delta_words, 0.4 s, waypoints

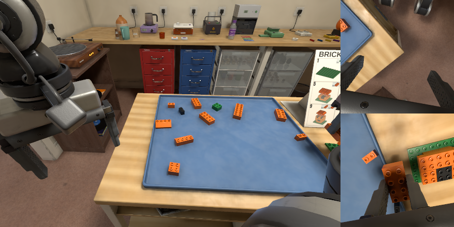R 531 344 347, 0 100 0, 99 0 -16, 30. L -158 227 171, 0 100 0, -84 0 -55, 110. Base. Camera 1224, 0 62 78, 100 0 0

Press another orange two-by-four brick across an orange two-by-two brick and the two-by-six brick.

R right 60 down 10 near 22 ccw 1 close 30 L right 0 B500500500
